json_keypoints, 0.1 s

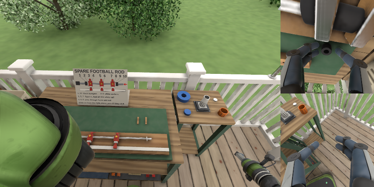R 500 -329 185, 68 -22 -70, -31 -95 0, 42, tips 0 -30 145, 12 29 147, -12 29 146. L 127 912 34, 17 11 -98, -54 84 0, 42, tips 0 30 145, 12 -29 146, -12 -29 146. Base. Head 29 47. Camera 101 39 837, 60 33 -73, 48 -88 0
{"right": {"points": [418.6, -302.7, 269.7, 509.2, -299.5, 185.2, 490.2, -358.6, 185.5], "thumb": [0.0, -30.1, 145.2], "index": [11.5, 28.9, 146.6], "middle": [-11.5, 29.1, 146.2]}, "left": {"points": [106.6, 899.0, 151.0, 110.5, 938.5, 33.6, 143.7, 886.3, 33.5], "thumb": [0.0, 29.8, 145.3], "index": [11.5, -29.2, 146.4], "middle": [-11.5, -29.2, 146.4]}, "base": [0.0, 0.0, 0.000], "head": [0.498, 0.819]}

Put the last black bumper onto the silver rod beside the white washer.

{"right": {"points": [418.6, -302.6, 269.8, 509.2, -299.2, 185.2, 490.1, -358.8, 185.5], "thumb": [0.0, -30.2, 145.1], "index": [11.5, 28.6, 146.4], "middle": [-11.5, 29.2, 146.1]}, "left": {"points": [106.6, 898.9, 151.0, 113.0, 934.4, 33.6, 141.2, 890.2, 33.4], "thumb": [0.0, 25.4, 145.3], "index": [11.5, -24.7, 146.4], "middle": [-11.5, -25.2, 146.4]}, "base": [-0.1, 0.1, 0.000]}
